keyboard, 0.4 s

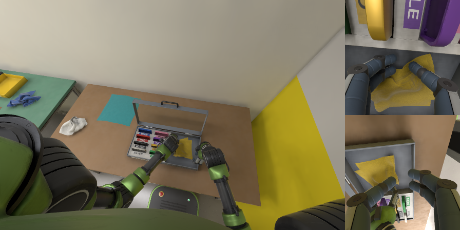R 140 826 229, -22 98 -1, -18 -5 -98, 20, tips 0 -19 145, 12 18 147, -12 18 147. L 5 960 333, 3 100 -1, 19 0 98, 20, tips 0 19 145, 12 -18 147, -12 -18 147. Base. Camera 1825, 0 85 53, 100 0 0

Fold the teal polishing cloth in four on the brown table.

L> a1 r21 s1
